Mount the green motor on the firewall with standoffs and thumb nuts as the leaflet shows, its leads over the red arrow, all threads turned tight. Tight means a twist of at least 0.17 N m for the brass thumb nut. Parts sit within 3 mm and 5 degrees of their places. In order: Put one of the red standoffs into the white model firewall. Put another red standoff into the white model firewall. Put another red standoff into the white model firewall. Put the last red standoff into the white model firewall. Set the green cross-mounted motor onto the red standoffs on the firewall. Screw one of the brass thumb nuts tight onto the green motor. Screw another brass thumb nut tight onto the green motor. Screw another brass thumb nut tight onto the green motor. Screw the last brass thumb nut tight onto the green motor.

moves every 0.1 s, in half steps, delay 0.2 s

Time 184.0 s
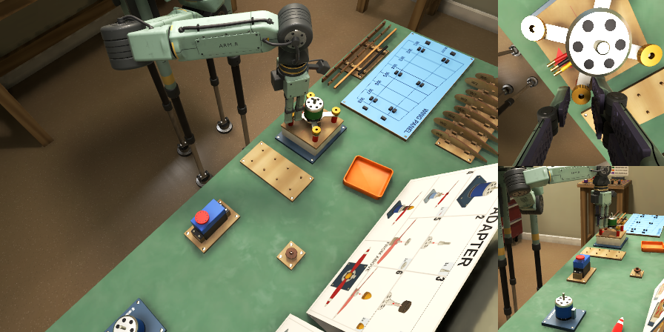C558 R517670398500600500525500403025e428619407

R484414500482500484500
R475424509477500479500
R472446520477500479525
R467468528477500479500
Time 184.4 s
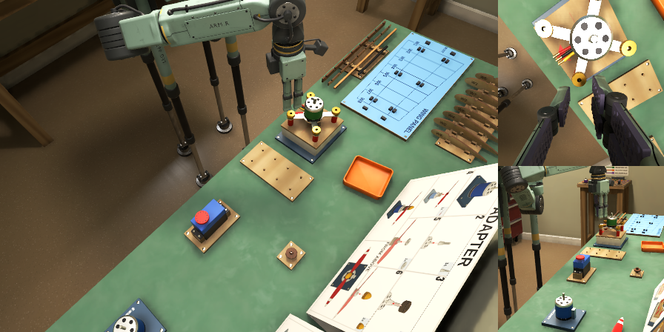C558 R515656398506600493524492403025e424615411

R464480535477500479500
R465486537477500479500
R465488537479500479500
R468492534479500481500e435530539
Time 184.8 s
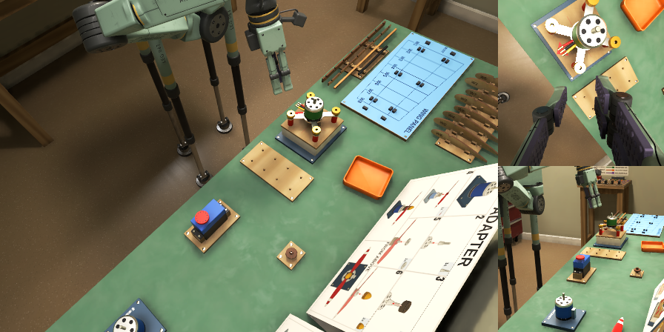C558 R509647404521595476521471407036e409616418

R474494530479500481500e440520548
R484496518486500488500e460510535
Re486502514
hold
